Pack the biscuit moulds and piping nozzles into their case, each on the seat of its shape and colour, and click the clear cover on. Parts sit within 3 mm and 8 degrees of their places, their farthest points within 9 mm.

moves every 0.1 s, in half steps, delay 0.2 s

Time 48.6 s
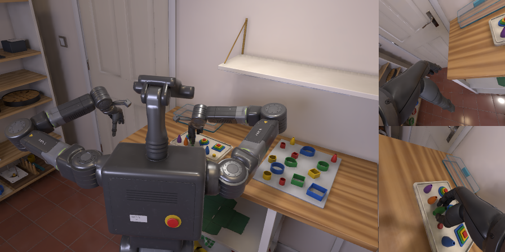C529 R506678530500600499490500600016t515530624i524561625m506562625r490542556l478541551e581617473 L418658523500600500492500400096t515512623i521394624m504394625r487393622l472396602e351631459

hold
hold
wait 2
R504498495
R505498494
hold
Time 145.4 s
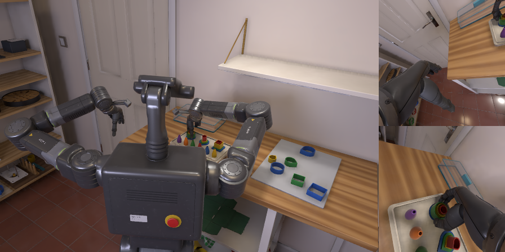C529 R505682554500600500490500600044t515517624i524576625m506576625r490543556l478541551e569619481 L418658523500600500492500400096t515512623i521394624m504394625r487393622l472396602e351630459

R503466498t500487500i500513500m500513500r500498506l500498505
R506448495500502500500r500499505
R514440489500504500500m500506500
R530448474500506500500r500500502l501500502e526468475
R551468461500508500500r500500502
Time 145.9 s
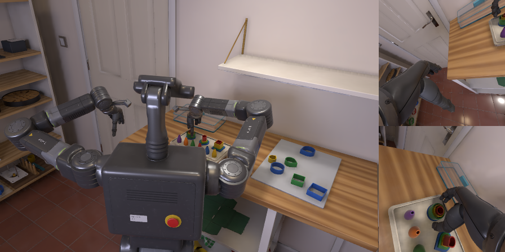C529 R505678554500600500491500600065t514507624i524587625m506587625r490541560l478540555e570616480 L418658523500600500492500400096t515512623i521394624m504394625r487393622l472396602e351630458

R577486443500510500500r500500502l500500502
R596496428500512500500r500500502l500500502
R609500415500516500500e593504421
R615500411500518500500e592504406
R617500409500518500500r500499501
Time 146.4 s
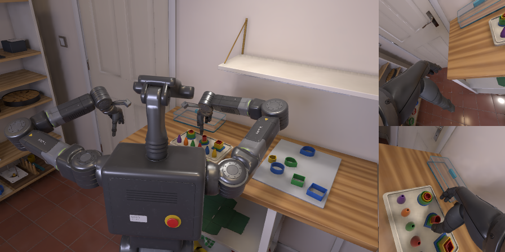C529 R517669544500600500497500600073t514502624i524590625m506591625r490541564l478539558e583612469 L418658523500600500492500400096t515512623i521394624m504394625r487393622l472396602e351630459

R617502409497520500500
R617502409497520500500r500499501
R617502409499522498500
R618502411499522498500
R618500411499522498500
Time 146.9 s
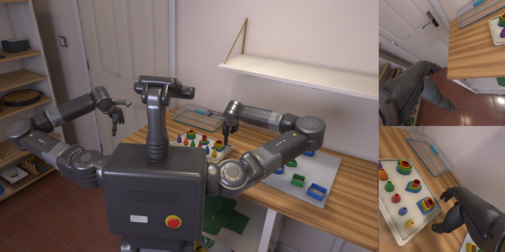C529 R549670520499600501515500599073t514502624i524590625m506591625r490540566l478539559e605618443 L418658523500600500492500400096t515512623i521394624m504394625r487393622l472396602e351631459

R618500411497520500500
R615500411500520500500
R617502409499520498500
R615502411499520498500e485586380
R615504413497518500500e475586393
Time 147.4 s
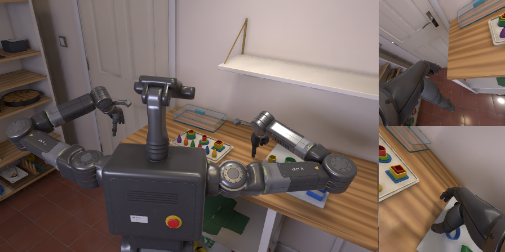C529 R576670500500600501532500595073t514502624i524590625m506591625r490540566l478539559e615635409 L418658523500600500492500400096t515512623i521394624m504394625r487393622l472396602e351631459

R613506415498516501500e465580406
R604514422499514498500e462566418
R588520434499512498500e465548439
R565522450499508498500
R545518467499506498500
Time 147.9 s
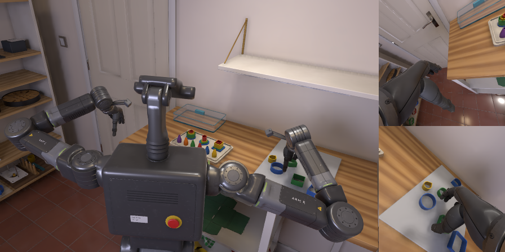C529 R608672475499600501547500588073t514502624i524590625m506591625r490540566l478539559e608656382 L419658523500600500492500400096t515512623i521394624m504394625r487393622l472396602e351630459

R522510486
hold
hold
hold
hold
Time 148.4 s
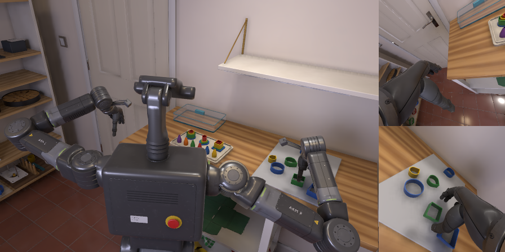C529 R618676467500600500551500586073t514502624i524590625m506591625r490540566l478539559e604661375 L418658522500600500492500400096t515512623i521394624m504394625r487393622l472396602e351630459

hold
R495498504
hold
hold
hold
R500498503
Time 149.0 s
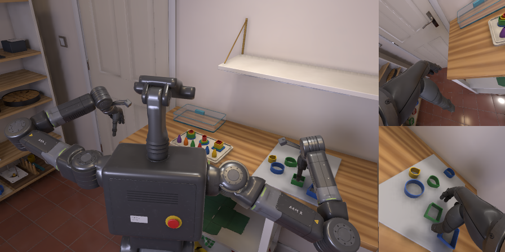C529 R617676468500600500551500586073t514502624i524590625m506591625r490540566l478539559e604660375 L419658523500600500492500400096t515512623i521394624m504394625r487393622l472396602e351630459

hold
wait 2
R498516501t501506500i500493500m500494500
R498532501t501512500i500488500m500489500
R498538501t500512500i500487500m500488500
R498532501t500512500i500495500m500489500e491512492
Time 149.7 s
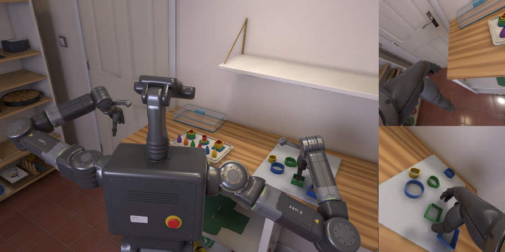C529 R618677468500600500551500586071t515503624i524589625m506590625r490540566l478539559e604660375 L418658523500600500492500400096t515512623i521394624m504394625r487393622l472396602e351630459

R498522501t500503500i500495500m500495500
R500512503t500503500m500496500
R498506501t500501500i499498500m500499500
Rt500508499i499498500m500497499r500500498l501500499
Rt501514498i499495499m500495498r500500497l501500497
